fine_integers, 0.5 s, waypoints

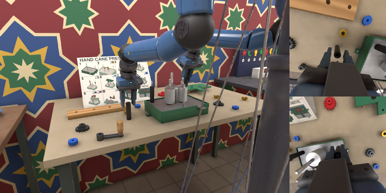R 423 -58 150, 35 0 -94, -1 -100 0, 21. L 381 281 80, 17 0 -99, -1 -100 0, 40. Base. Camera -348 511 337, 88 -38 -29, -40 -92 -2
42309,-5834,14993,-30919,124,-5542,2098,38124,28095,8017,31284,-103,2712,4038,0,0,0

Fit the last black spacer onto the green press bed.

42150,-5862,10859,-30942,122,-5430,14,38068,28125,5552,31289,-104,2732,4038,-1,3,-2
